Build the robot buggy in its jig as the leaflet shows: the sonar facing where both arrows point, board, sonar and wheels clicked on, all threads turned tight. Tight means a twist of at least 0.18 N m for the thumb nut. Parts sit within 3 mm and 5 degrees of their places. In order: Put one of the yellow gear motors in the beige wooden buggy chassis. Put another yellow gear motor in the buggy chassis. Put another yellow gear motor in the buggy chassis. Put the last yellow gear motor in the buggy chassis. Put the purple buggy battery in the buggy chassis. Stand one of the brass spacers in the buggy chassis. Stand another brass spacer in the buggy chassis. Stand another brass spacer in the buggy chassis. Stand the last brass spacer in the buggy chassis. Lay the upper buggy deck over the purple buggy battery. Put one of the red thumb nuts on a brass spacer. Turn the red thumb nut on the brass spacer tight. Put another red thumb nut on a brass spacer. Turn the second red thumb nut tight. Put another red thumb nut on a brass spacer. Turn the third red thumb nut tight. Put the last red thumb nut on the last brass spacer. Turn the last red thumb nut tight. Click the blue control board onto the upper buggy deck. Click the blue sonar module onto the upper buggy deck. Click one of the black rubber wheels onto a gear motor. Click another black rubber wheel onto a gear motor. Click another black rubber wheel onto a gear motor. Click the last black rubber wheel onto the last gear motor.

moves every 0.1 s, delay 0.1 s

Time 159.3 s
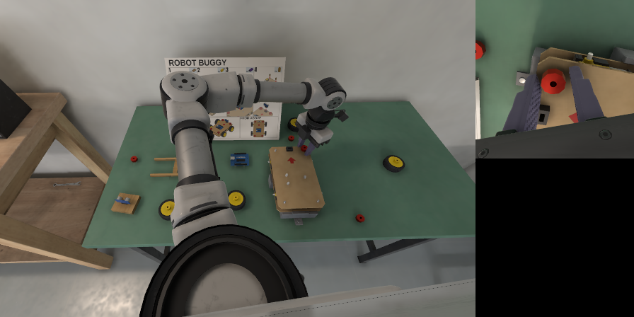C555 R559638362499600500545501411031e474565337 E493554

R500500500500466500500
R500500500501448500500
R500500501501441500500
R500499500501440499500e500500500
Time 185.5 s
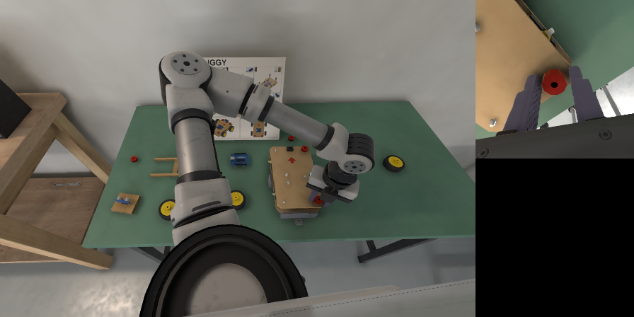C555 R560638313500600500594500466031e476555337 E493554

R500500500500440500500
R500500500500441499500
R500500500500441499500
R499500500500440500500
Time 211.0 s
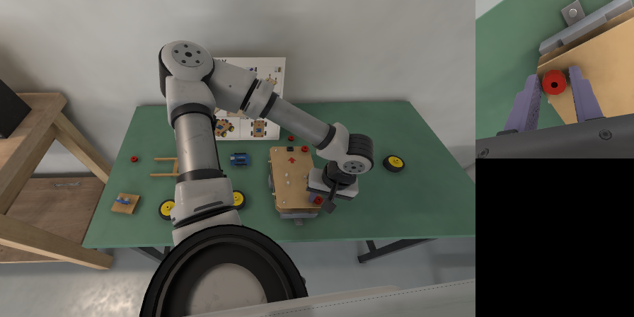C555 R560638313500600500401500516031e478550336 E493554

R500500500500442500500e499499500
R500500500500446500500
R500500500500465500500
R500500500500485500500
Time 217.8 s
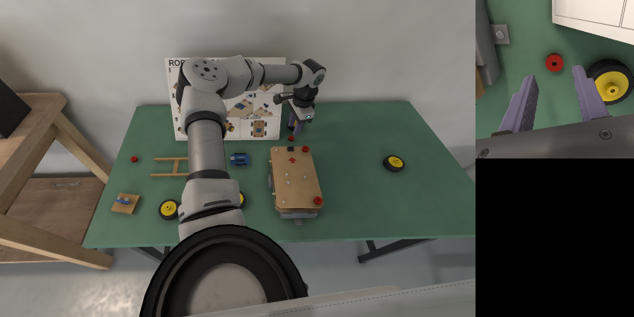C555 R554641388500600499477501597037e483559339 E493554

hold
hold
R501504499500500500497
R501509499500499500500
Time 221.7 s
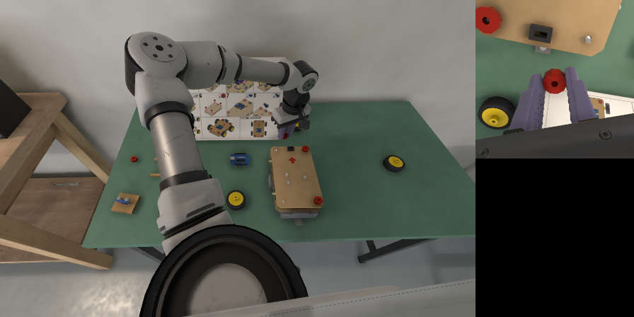C555 R541633371500600501413500451023e466545330 E493554

R487500484499451500500e482504493
R488500485499454499500e484503493
R489501486500459499500e487499493
R492501490500468500500
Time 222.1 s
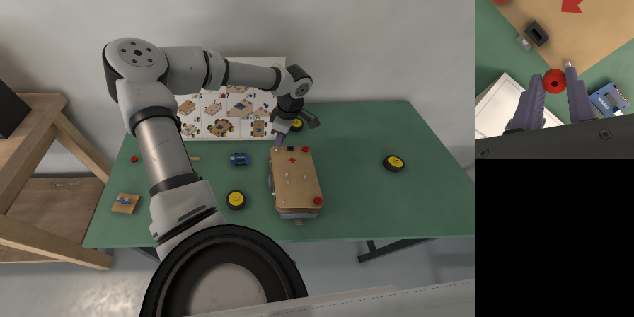C555 R536632365500600500462500408023e459546328 E493554

R494501493500479501500
R497501496499488500500
hold
hold
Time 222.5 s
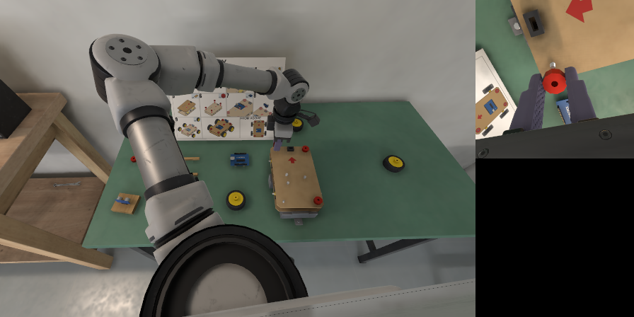C555 R534633361499600500494500400023e457544326 E493554

hold
R501502501
R502505501
R503507501
R503508501
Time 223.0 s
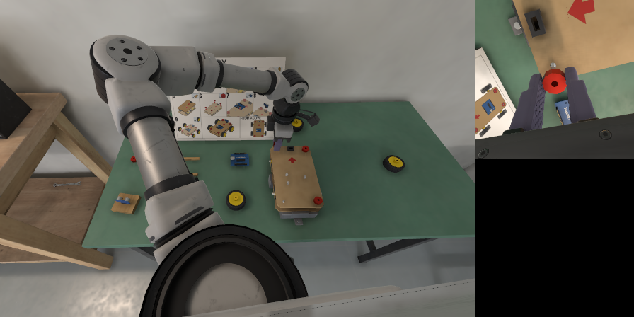C555 R534633362500600500495500400023e457544326 E493554

R501508500
R500508500
R500505500
R500503500501504501500
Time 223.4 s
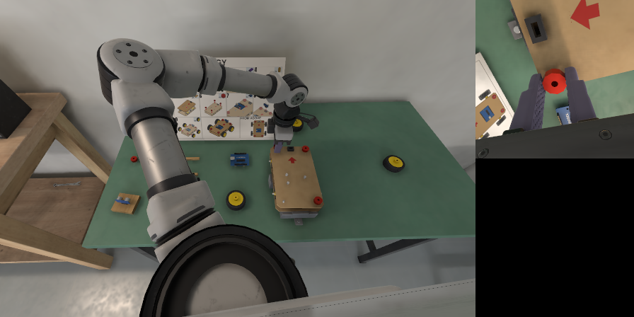C555 R535637362500600500495500400023e458546327 E493554

R500502500501522501500
R500501500500543500500
R501500500500556500500
R500500500500558500500
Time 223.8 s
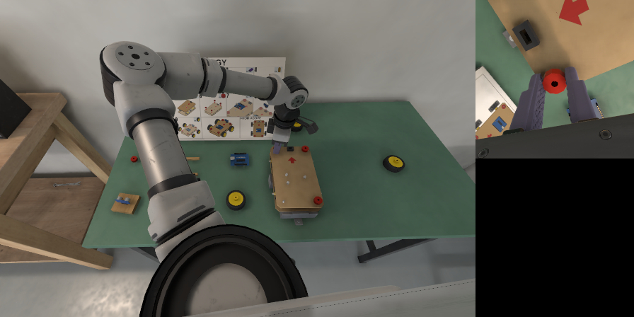C555 R535637362499600500468500405023e458548327 E493554

R500500500500558500500
R500500500499558500500
R500500500499559500500
R500500500499559500500
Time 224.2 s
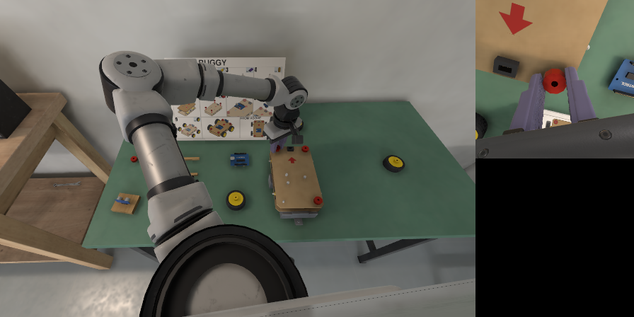C555 R535637362500600501409500457023e456551328 E493554

R500500500500558500500
R500500500500558500500
R500500500499559500500
R500501500499559500500
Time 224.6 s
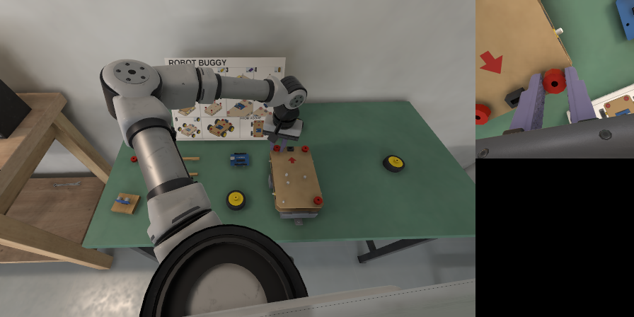C555 R535637362500600500407500536023e455554328 E493554

R500501499500558500500
R500501499500558500500
R500501499500559500500
R500501500500559500500
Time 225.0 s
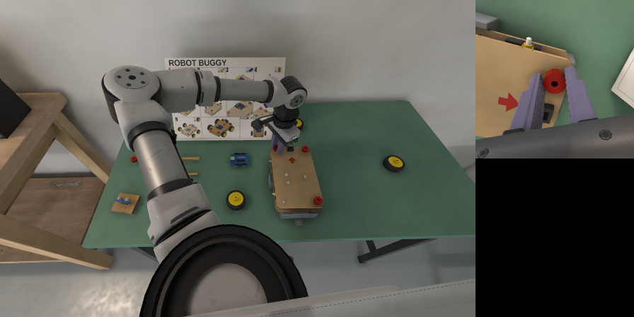C555 R535637362500600500461500592023e454557328 E493554

R500501500499559500500
R500501500499558500500
R500501500500558500500
R500501500500559500500
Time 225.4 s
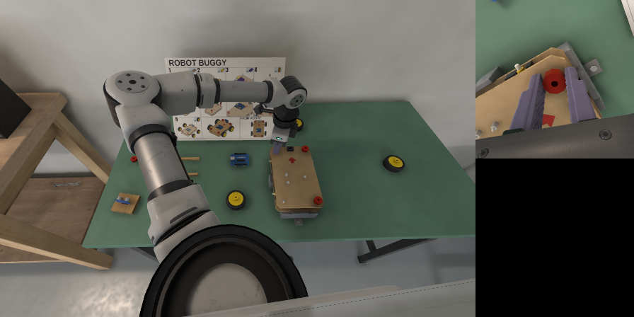C555 R535638362500600499540501592023e454560328 E493554

R500501500499559500500
R500501500499559500500
R500501500500558500500
R500501500500558500500
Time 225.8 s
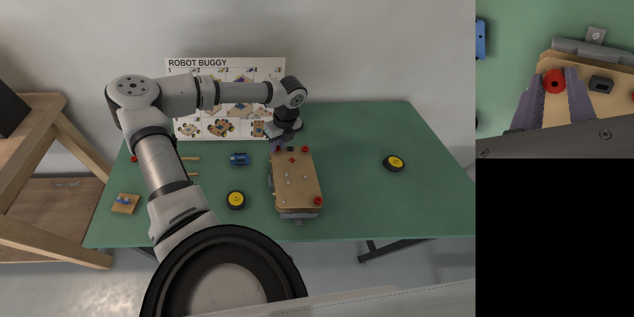C555 R535638362500600499594500535023e453561328 E493554

R500501500500559500500
R500501500500559500500
R501501500500559500500
R501501500500555500500
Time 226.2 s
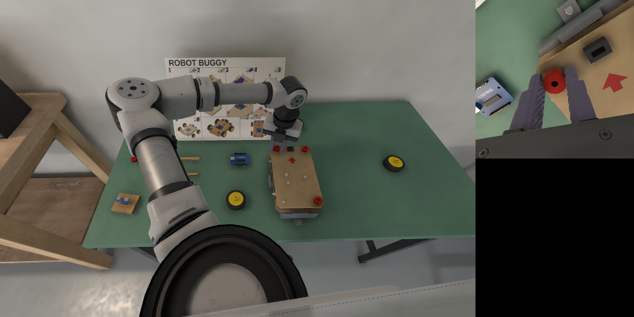C555 R535638362500600500590500456023e453563328 E493554

R501501500500536500500
R500501500500515500500
hold
hold
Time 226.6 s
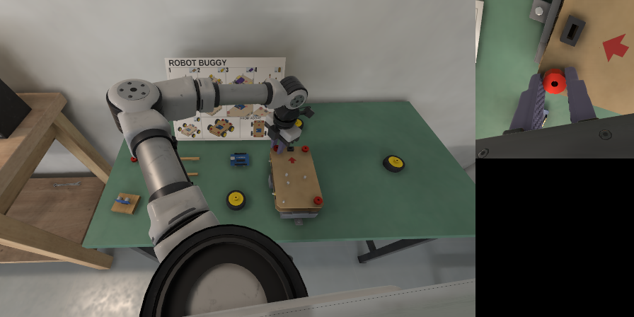C555 R535638362500600500556500417023e453564328 E493554

R501501500500500500510
R501501500500500500508
hold
hold
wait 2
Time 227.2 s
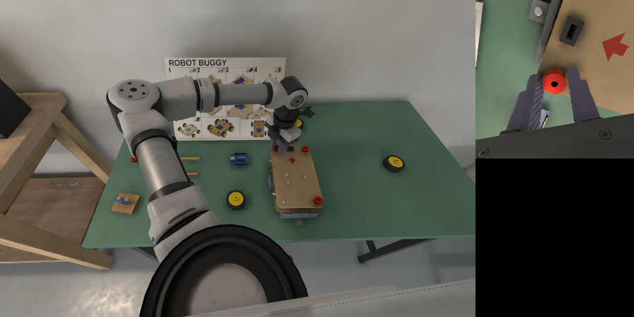C555 R535638362499600500556500417031e453564328 E493554

R500500500500496500500
R500500500500477500500
R500500500500456500500
R500499500500444500500e500500500
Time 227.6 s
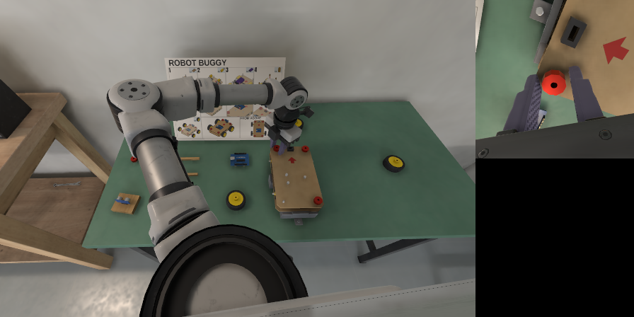C555 R535638362499600500565500424031e453563328 E493554

R500500500500441500500
R500500500500441500500
R500500500500440500500
R500500500500441500500
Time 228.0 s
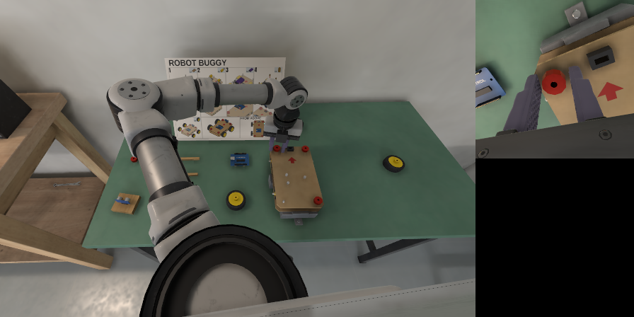C555 R535638362500600499600500492031e453563328 E493554

R499500500500441500500
R499500500500441500500
R500500500500440500500
R501500500500440500500
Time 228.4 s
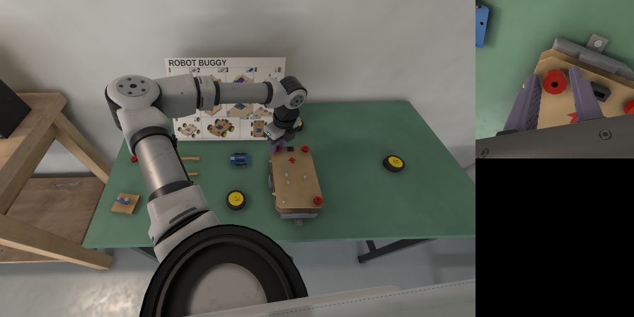C555 R535638362500600499574501567031e453561328 E493554

R500500500500441500500
R500500500500441500500
R500500500501441500500
R500500500501441500500
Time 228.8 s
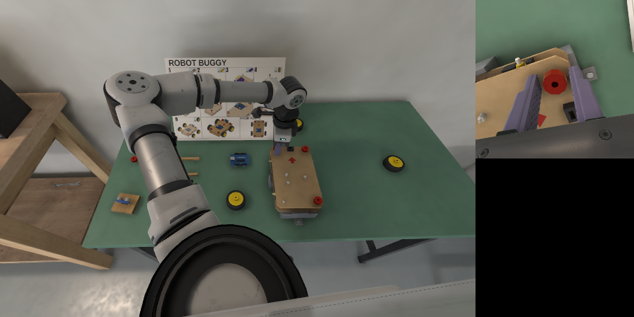C555 R535638362500600499502501600031e454559328 E493554

R500500500500441500500
R500500500500440500500
R500500500500440500500
R500500500500441500500
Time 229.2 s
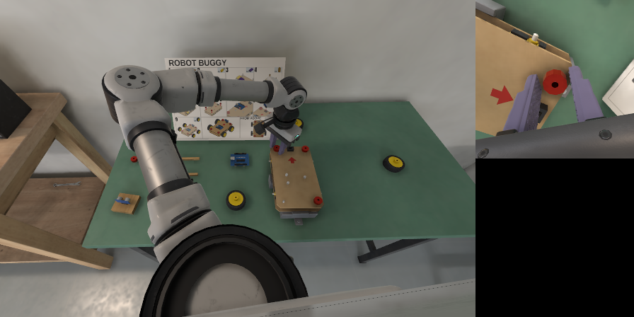C555 R535638362500600500428500569031e454556328 E493554

R500500500500441500500
R500500500500441500500
R500499500501441500500e503494500
R500499500501441500500
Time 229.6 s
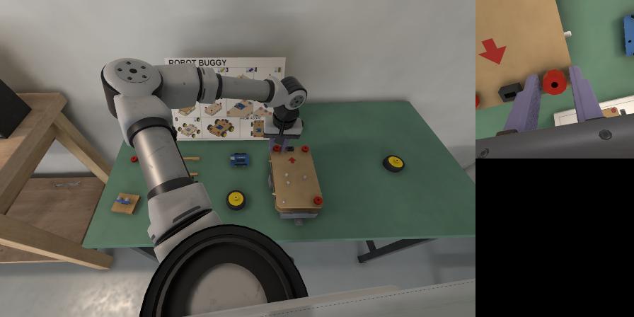C555 R535638362500600500400500495031e456553328 E493554

R500500500500441500500
R500500500500440500500
R500500501500440500500
R500500500500441500500
